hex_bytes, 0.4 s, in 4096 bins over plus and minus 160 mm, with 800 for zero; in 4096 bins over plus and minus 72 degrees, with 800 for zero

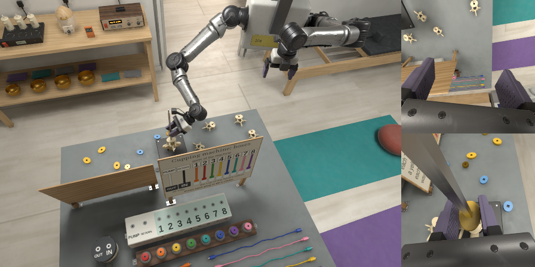R -96 1062 696, -79 52 -34, -40 0 92, 32. L 351 698 754, 0 100 0, 100 0 -6, 94. Base. Camera 1258, 5 84 54, 100 -5 0

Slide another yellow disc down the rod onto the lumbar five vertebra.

5FD809928800800800C19800800800800800800000800800800
